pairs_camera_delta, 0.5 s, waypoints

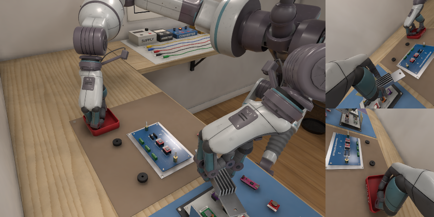R -204 41 741, 0 72 70, -10 70 -71, 1, tips 23 41 134, 27 68 137, 9 55 79. L 113 129 458, -1 83 56, 97 -13 21, 15, tips 22 -33 153, 23 -81 155, 9 -56 79. Camera 1322, 2 -82 -57

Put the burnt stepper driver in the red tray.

R: position x=+0 y=+0 z=+0 grip=+17 thumb thumb_x=+1 thumb_y=-13 thumb_z=+1 index index_x=-1 index_y=+13 index_z=-1 middle middle_x=+0 middle_y=-1 middle_z=+8 | L: position x=+0 y=+0 z=+0 grip=-15 thumb thumb_x=+3 thumb_y=-27 thumb_z=-8 index index_x=+5 index_y=+26 index_z=-9 middle middle_x=+0 middle_y=+0 middle_z=+0
